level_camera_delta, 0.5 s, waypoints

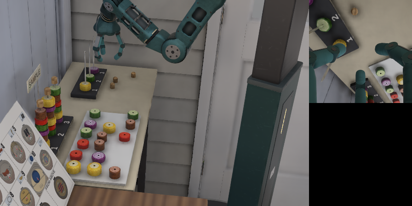R -141 723 1660, -1 100 1, 44 1 -90, 55, tips 0 -36 152, 31 18 153, -31 18 153. Base. Camera 894, 3 48 87, 100 -6 0

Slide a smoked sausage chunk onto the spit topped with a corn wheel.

R573580324500483500499t500499500i500500500m500500499 B500500500
